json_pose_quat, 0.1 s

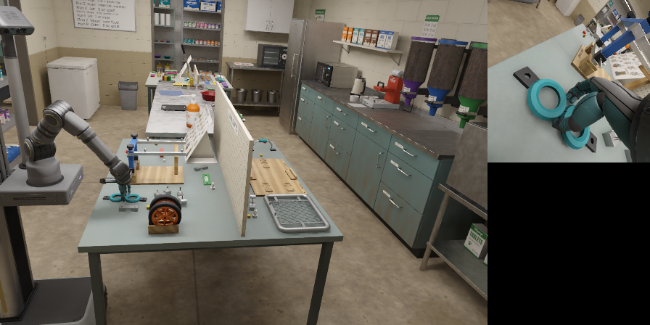R 405 -38 13, 0 0 -100, 11 99 0, 44, tips 13 11 104, 18 68 105, 3 68 105. Base. Camera 634 -1554 831, 19 90 -38, 98 -18 8
{"arm": {"position": [0.405, -0.038, 0.013], "rotation": [0.002, 0.054, 0.999, 0.002], "gripper": 0.044, "thumb": [0.013, 0.011, 0.104], "index": [0.018, 0.068, 0.105], "middle": [0.003, 0.068, 0.105]}, "base": [0.000, 0.000, 0.000]}

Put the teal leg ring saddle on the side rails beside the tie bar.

{"arm": {"position": [0.405, -0.038, 0.012], "rotation": [0.002, 0.055, 0.998, 0.001], "gripper": 0.042, "thumb": [0.013, 0.014, 0.104], "index": [0.018, 0.065, 0.105], "middle": [0.003, 0.066, 0.105]}}
